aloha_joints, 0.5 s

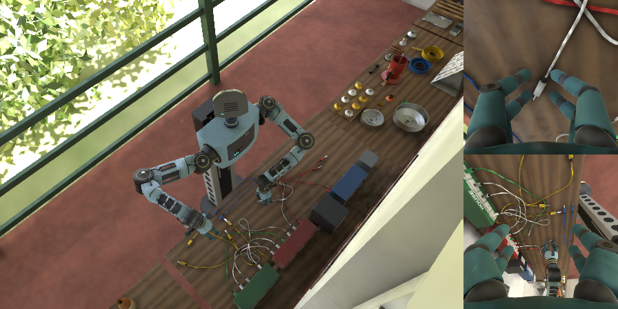R joints 64 117 -52 122 122 -91 -159, 298 -410 1137, 5 26 -96, -98 17 0, 88, tips 19 -52 131, 19 52 131, -19 52 131, -19 -52 131. L joints 71 11 -110 105 64 -76 -99, 303 -18 828, 2 5 -100, 94 -34 0, 26, tips 19 21 131, 19 -21 131, -19 -21 131, -19 21 131. Torso joints 758. Base. Camera 780 -662 2594, -40 35 -85, 71 70 -5
[1.234, 0.189, -1.918, 1.827, 1.114, -1.329, -1.727, 0.24, 0.019, 0.021, 0.131, 0.019, -0.021, 0.131, -0.019, -0.021, 0.131, -0.019, 0.021, 0.131, 1.125, 2.039, -0.905, 2.126, 2.131, -1.588, -2.779, 0.79, 0.019, -0.052, 0.131, 0.019, 0.052, 0.131, -0.019, 0.052, 0.131, -0.019, -0.052, 0.131, 0.758, 0.000, 0.000, 0.000]

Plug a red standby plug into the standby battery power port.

[1.321, 0.471, -1.799, 2.071, 1.215, -1.439, -1.438, 0.24, 0.019, 0.022, 0.132, 0.019, -0.021, 0.131, -0.019, -0.021, 0.131, -0.019, 0.021, 0.131, 1.125, 2.039, -0.904, 2.127, 2.131, -1.588, -2.777, 0.79, 0.019, -0.053, 0.131, 0.019, 0.052, 0.131, -0.019, 0.053, 0.131, -0.019, -0.052, 0.131, 0.758, 0.000, 0.000, 0.000]
